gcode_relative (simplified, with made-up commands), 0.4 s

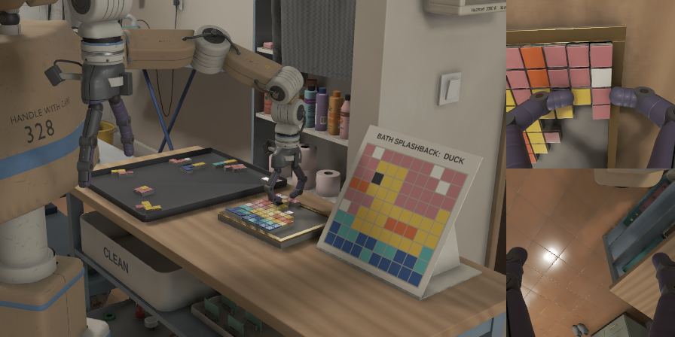R 336 -269 358, 0 0 -100, 0 100 0, 126, tips 0 -74 146, 0 74 147. L 445 495 27, 0 0 -100, 56 83 0, 32, tips 0 26 130, 0 -23 131. Base. Camera 793 -1199 688, -24 92 -32, 97 25 1

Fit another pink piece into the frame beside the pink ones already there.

T2 G91 G1 X0.0 Y0.0 Z0.0 A0.0 B0.0 C0.0 S39.6
T2 M100 (thumb) 0.0 10.3 2.4
T2 M100 (index) 0.0 -12.1 2.9
